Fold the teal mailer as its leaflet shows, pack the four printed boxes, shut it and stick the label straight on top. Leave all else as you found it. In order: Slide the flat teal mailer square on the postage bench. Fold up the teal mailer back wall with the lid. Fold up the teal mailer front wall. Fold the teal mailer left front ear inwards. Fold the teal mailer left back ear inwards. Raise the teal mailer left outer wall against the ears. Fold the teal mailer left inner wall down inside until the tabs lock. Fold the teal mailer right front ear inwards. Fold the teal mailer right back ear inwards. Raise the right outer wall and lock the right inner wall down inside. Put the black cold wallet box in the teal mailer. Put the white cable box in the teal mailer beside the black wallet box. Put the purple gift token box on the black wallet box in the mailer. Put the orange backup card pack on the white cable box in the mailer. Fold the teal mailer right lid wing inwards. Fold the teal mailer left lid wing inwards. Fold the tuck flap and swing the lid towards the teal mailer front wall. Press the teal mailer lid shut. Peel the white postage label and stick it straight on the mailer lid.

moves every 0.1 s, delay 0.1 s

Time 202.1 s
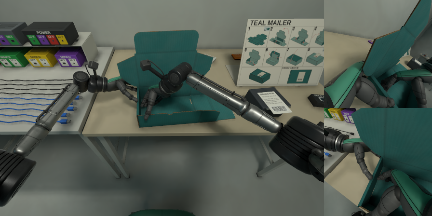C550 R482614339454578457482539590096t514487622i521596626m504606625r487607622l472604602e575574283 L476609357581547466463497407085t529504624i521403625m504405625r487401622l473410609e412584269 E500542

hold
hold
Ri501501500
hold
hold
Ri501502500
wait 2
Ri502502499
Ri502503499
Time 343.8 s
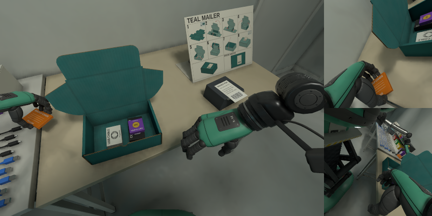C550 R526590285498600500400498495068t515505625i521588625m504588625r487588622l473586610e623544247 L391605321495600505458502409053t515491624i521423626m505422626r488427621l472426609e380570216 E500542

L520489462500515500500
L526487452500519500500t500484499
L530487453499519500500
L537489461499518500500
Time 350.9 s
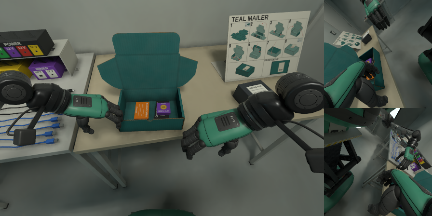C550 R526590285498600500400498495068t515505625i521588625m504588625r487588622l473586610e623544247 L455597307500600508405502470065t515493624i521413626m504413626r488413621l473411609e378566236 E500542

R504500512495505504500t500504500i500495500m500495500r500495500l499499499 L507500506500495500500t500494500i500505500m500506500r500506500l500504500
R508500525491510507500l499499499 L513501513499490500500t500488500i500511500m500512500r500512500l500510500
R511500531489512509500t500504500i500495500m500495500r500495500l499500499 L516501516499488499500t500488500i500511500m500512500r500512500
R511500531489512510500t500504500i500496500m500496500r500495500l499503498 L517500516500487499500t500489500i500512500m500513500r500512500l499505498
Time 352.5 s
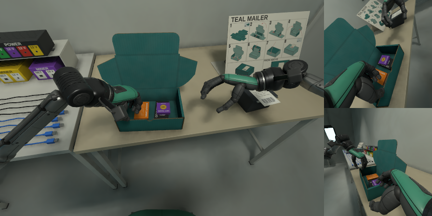C550 R541590330437570467432471568050t515514624i521579625m504579625r487580622l472582609e618554255 L474599321499600503444502417025t515473624i521433625m504433625r488432622l472430609e397583253 E500542

R510501528489512509500 L506501501499487500500
R510501529489513509500 L507501501499488499500
R510501528489513509500e491514507 L507502501500488499500
R510501528489512509500e488519507 L507502501500488500500
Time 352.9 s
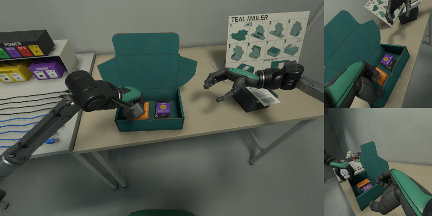C550 R545590343422555469450476583050t515514624i521579625m504579625r487580622l472582609e614559258 L477599321500600502461502408025t515473624i521433625m504433625r488432622l472430609e402586255 E500542

R509501529489512509500e486520507 L506502501499488500500
R507501530489513509500e485520508 L506503501499487500500
R503502531489513509500e484517510 L506507501499488500500
R499502533489513510500 L506511501499490500500
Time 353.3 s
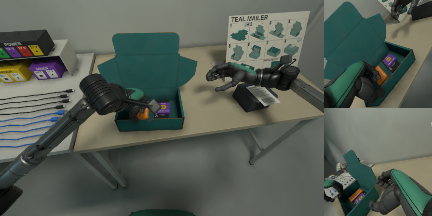C550 R547591356411539477469485594050t515514624i521579625m504579625r487580622l472582609e607567262 L480601322499600500478500402025t515473624i521433625m504433625r488432622l472430609e408589258 E500542

R492500536490513510500 L503516500500494500500
R486499540490513509500 L501520499
R479500543489513509500 L500520500
R477500542489512508500 L499519500
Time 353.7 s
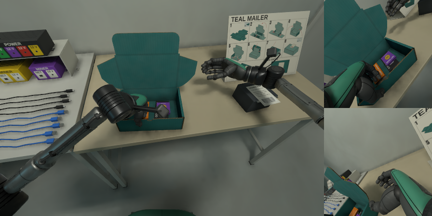C550 R542590373403522490489498599051t515514624i521579625m504579625r487580622l472582609e597570272 L481609322499600500484500401025t515473624i521433625m504433625r488432622l472430609e409591255 E500542

R484500527493507505500 L499512500
R494499510 L500504500
hold
R500499499
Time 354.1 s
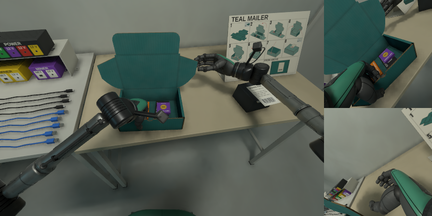C550 R538590380402517494495504600051t515514624i521579625m504579625r487580622l472582609e592570276 L481612322499600500484500401025t515473624i521433625m504433625r488432622l472430609e409592254 E500542

Lt500498501i500503500m500503500r500503500l500503500
Lt500496501i500505500m500505500r500505500l500505500
Lt500495500i500505500m500505500r500505500l500505500
Lt500494500i500506500m500505500r500505500l501505500
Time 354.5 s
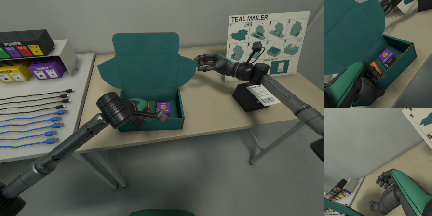C550 R538590380402518494495504600051t515514624i521579625m504579625r487580622l472582609e592570276 L481612322499600500484500401018t515470625i521438626m504437625r488436622l472434609e409592254 E500542

Lt500494500i500506500m500505500r500505500l501505500
Lt500495500i500506500m500505500r500505500l500505500
Lt500495500i500506500m500505500r500505500l500505500
Lt500495500i500506500m500506500r500505500l500505500
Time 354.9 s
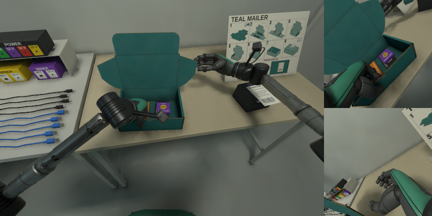C550 R538590380402518494495504600051t515514624i521579625m504579625r487580622l472582609e592570276 L481612322499600500484500401005t515464625i521445626m504443626r488442622l472440609e409592254 E500542

Lt500495500i500505500m500506500r500505500l500505500
Lt501492497i500506498m500502499r500507500l500507500
Lt503477490i499514494m501504497r500506500l500506500
Lt505464480i498521489m501507495
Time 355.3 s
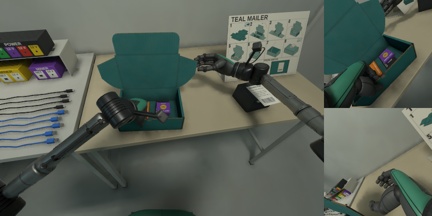C550 R538590380402518495495504600051t515514624i521579625m504579625r487580622l472582609e592570276 L481612322499600500484500401000t516462625i521447626m504449624r487450622l472448609e409592254 E500542

R498500499 L500501499t505461477i498522488m501508496
R488502496501501500500 L500503499t505460477i498525487m500508496r500502500l500502500
R478505491 L500505500t504462478m500509496
R480504482502500500500 Lr501506497
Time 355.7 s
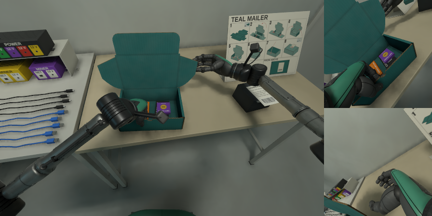C550 R533591378402518495496503600051t515514624i521579625m504579625r487580622l472582609e592572274 L481612322500600501484501401000t516459624i521446626m504449624r487451622l472451609e409592253 E500542

R488502476505500500500 Lr502507496
R494500471508501501500 L500505500499500500500
R495500470509500501500 Lr501505497
R496499480506500500500t500499500
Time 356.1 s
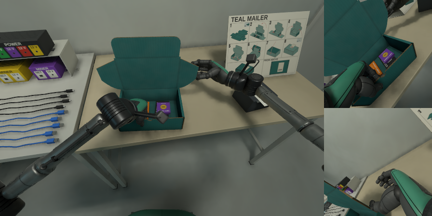C550 R529592367402518498496493600048t515516624i521579625m504579625r487580622l472582609e599577264 L481612322500600501484501401000t516459624i520447626m503449624r488452621l472451609e408592253 E500542

hold
hold
R499500501500499501500t500496500
hold
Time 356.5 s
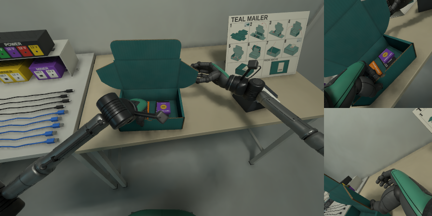C550 R529591365402518498496490599048t515517624i521579625m504579625r487580622l472582609e599578262 L481612322500600501483501401000t516459624i520447626m503449624r487452621l472451609e409592253 E500542

R500500500t500495501
R499500498501500500500
R495501489507500500500t500494501
R491501479512501500500 Lt504462478i498526486
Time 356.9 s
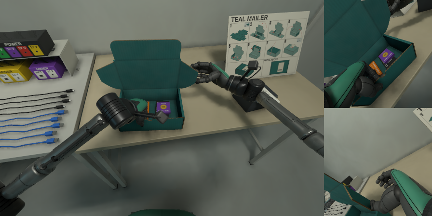C550 R528591363402517498496486599048t515516625i521579625m504579625r487580622l472582609e599580261 L481612322500600501483501401000t516459624i520447626m503449624r487452621l472451609e409592253 E500542

R486502475513501501500t501494500e491524476
R483501478511500501500e489522479
R488501487t501493500e492513489
R495501496502500500500e497505496
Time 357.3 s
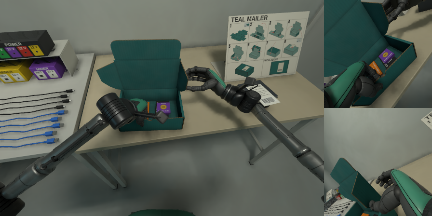C550 R523592355401517501497472596052t515512625i521579625m504579625r487580622l472582609e596587253 L481612322500600501484501401000t516459624i521447626m503449624r487452621l472451609e409592254 E500542

Rt500498500
Rt500503500
R500500500t500504500
hold
R507499497497500500500
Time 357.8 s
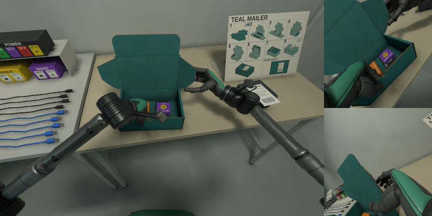C550 R522592355401517502497471596052t516513625i521579625m504579625r487580622l472582609e596588252 L481612322500600501484501401000t516459624i521447626m503449624r487452621l472451609e409592253 E500542

R518498492492500500500 Lt503463479i497527486m501509495
R527496496488499500500
R531494508488499500500
R527494522489500499500
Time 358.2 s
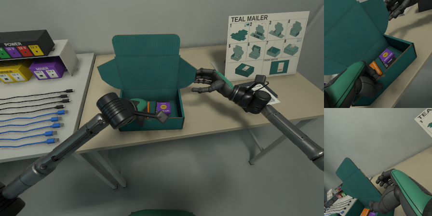C550 R532590354401517499496485599051t516513625i521579625m504579625r487580622l472582609e603581251 L481612322500600501484501401000t515459624i521447626m502450624r487452621l472451609e408592254 E500542

R516495530491500499500
R502495531493500499500
R489497525496500499500e489492526
R481499515498500500500
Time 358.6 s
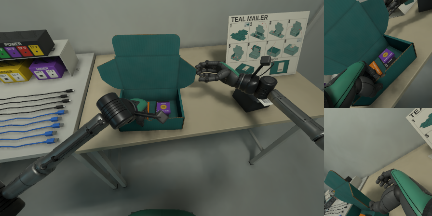C550 R534588366402517497496496600051t516513625i521579625m504579625r487580622l472582609e601577262 L481612322500600501484501401000t516459624i521447626m502450624r487452621l472451609e409592253 E500542

R477500504
R479501494502501500500
R486501485505501500500
R491502483505500500500
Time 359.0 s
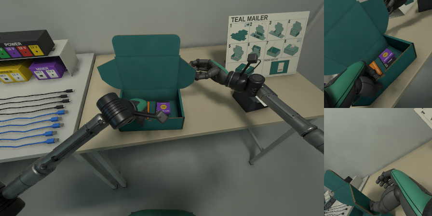C550 R526589364402517498497493600050t515514625i521579625m504579625r487580622l472582609e599579262 L481612322500600501484501401000t516459624i521447626m502450624r487452621l472451609e409592253 E500542

R491502485
R488501489499500500500
R484500491496500500500
R481500494496500500500t499498499 Lt502463479m502509495
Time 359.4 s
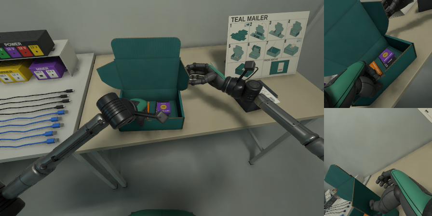C550 R522589359402517498497493600048t515516624i521579625m504579625r487580622l472582609e601579259 L481612322500600501484501401000t515459624i521447626m502450624r487452621l472451609e409592253 E500542

R479499496497500500500
R477500499497500500500t500497500
R477500503e495495513
R478500508t501497501e491496515 Li497528485m503510494
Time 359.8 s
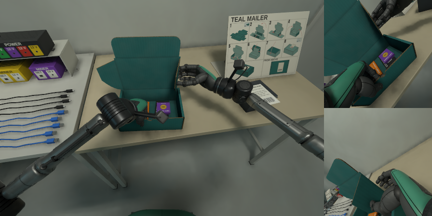C550 R512589359402517497496497600051t514514624i521579625m504579625r487580622l472582609e600578262 L481612322500600501484501401000t515459624i521447626m502450624r487452621l472451609e408592253 E500542

R480499512499500499500e488498516
R484499511t501500500e489499513
R492500506e495499507
Rt501502500
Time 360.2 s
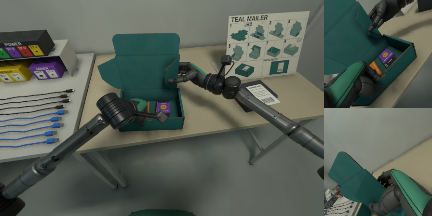C550 R506589362402518496496498600053t515512624i521579625m504579625r487580622l472582609e596577267 L481612322500600501484501401000t515459624i521447626m502450623r487453621l472451609e409592253 E500542

Rt501502500
Rt501503500
hold
hold
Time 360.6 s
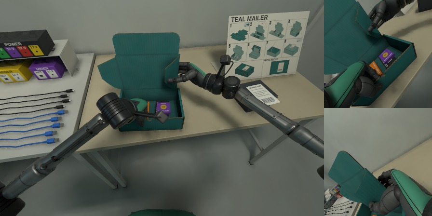C550 R506589362402518496496498600051t515513624i521579625m504579625r487580622l472582609e596577267 L481612322500600501484501401000t515459624i521447626m502450623r487452621l472451609e409592253 E500542

R500501502t501503500
hold
Lt501463480
R499500501
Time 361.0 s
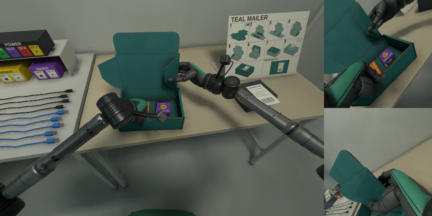C550 R506589363402518497496498600050t516514624i521579625m504579625r487580622l472582609e595577267 L481612322500600501484501401000t515459624i521447626m502450623r487452621l472451609e409592253 E500542

Rt499502500
Rt499501500i500497500m500497500r500497500l500498500
R500500500t499500500i500495500m500495500r500495500l500496500
R500501499501500500500r500495500l500496500
Ri500495500m500495500r500495500l500496500
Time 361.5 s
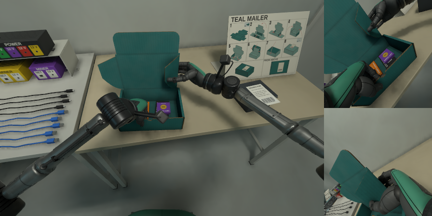C550 R506589363402518497496498600047t516514624i521576625m504576625r487576622l472579609e595578267 L481612322500600501484501401000t515460624i521447626m502450623r487453621l472451609e409592253 E500542

R499501499501500500500i500496500m500495500r500495500l500496500
R499501498i500496500m500495500r500495500l500496500
R499502498501500500500i500496500m500495500r500495500l500495500
Ri500496500m500495500r500495500l500495500 Lt501463479i497529484m503511494r501504498
